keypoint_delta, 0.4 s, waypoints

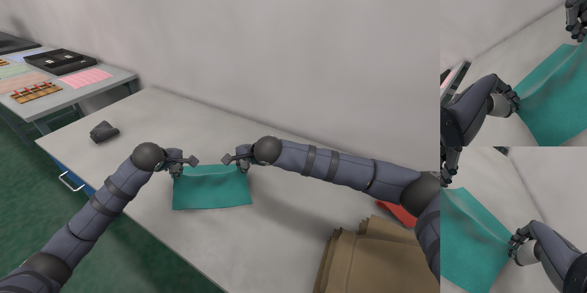R 77 513 451, -1 100 5, -26 -5 97, 2, tips 16 40 122, 21 58 125, 4 57 124, -13 54 121, -28 56 109. L -145 511 432, 1 100 5, -9 5 -99, 1, tips 14 -37 125, 20 -53 126, 4 -52 127, -13 -47 121, -28 -49 109. Base. Head 0 42. Camera 1389, 0 67 74, 100 0 0

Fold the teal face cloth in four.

R500462493499499513502498504t501510497i499492498m500497500r500498500l500498500 L500462493498499513497498504t502479493i499510496m501507497r500500500l500499500 B500500500
